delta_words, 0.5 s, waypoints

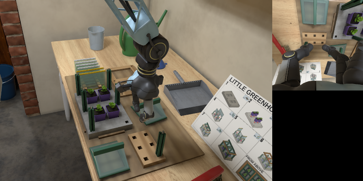R 52 565 670, -4 100 7, -38 -8 92, 28, tips 0 -27 176, 30 124 157, 0 25 178, -30 125 157. Base. Camera 787, 4 57 82, 100 -6 0

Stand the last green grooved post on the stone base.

R right 86 down 36 near 34 tipnear 1t500499500i500499500m500500500r500500500 B500500500
